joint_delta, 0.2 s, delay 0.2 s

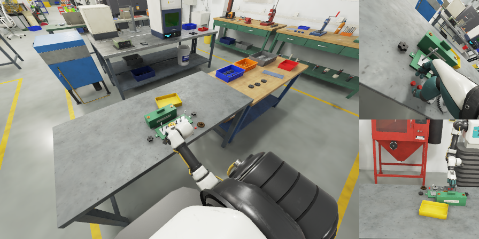R joints 0 8 108 7 -71 1, 442 -264 39, 0 0 -100, 100 2 0, 35, tips 15 22 124, 24 71 125, 6 72 125, -10 40 66, -21 39 60. Torso joints 457. Base. Head -36 47. Camera 55 -50 709, 55 -39 -74, -58 -81 0

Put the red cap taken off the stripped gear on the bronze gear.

R500496490495510503495t500504500i500495500m501496500r500500500l500500500 B500500500
